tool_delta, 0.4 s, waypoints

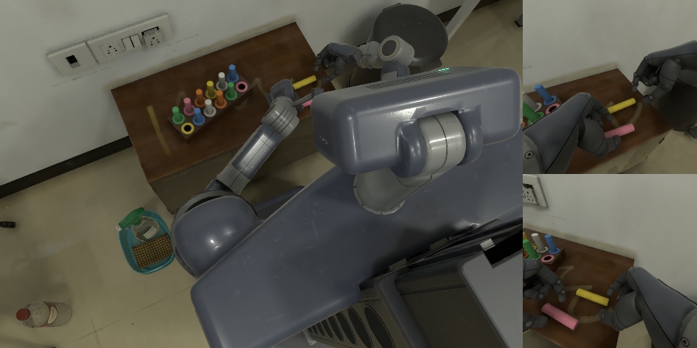R 214 1027 662, -44 87 -23, -46 0 89, 17, tips 15 24 125, 15 69 126, 7 43 74, -10 40 66, -21 39 60. L 144 1037 578, 47 86 19, 37 0 -93, 17, tips 15 -25 124, 15 -69 126, 6 -44 74, -10 -40 66, -22 -39 59. Base. Camera 1479, 4 95 32, 100 -4 0

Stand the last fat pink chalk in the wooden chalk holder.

R500500500t500500500i500500500m500500500r500500500l500500500 L488500520500500500499t500499500i500502499m500500500r500500500l500500500 B500500500
